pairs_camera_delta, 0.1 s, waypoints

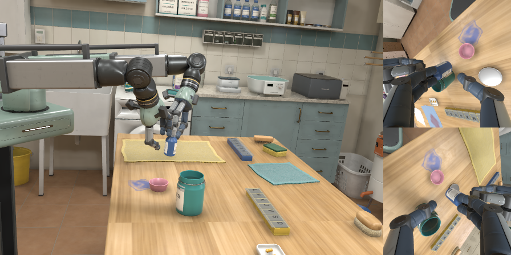R -90 32 1110, 17 69 70, 39 -70 60, 40, tips 0 -29 145, 12 29 147, -12 27 147. L -53 12 1192, -28 92 -28, 28 36 89, 39, tips 0 29 146, 12 -28 147, -12 -27 147. Camera 522, 8 -96 -26

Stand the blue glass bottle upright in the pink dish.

R: position x=-21 y=-2 z=+41 rotation rx=+0.0 ry=-4.5 rz=-1.0 grip=+13 index index_x=+0 index_y=+0 index_z=+0 middle middle_x=+0 middle_y=+26 middle_z=+0 | L: position x=-31 y=+0 z=+31 rotation rx=+0.6 ry=-2.5 rz=-1.0 grip=+14 thumb thumb_x=+0 thumb_y=+0 thumb_z=+0 index index_x=+0 index_y=+1 index_z=+0 middle middle_x=+0 middle_y=-28 middle_z=+0
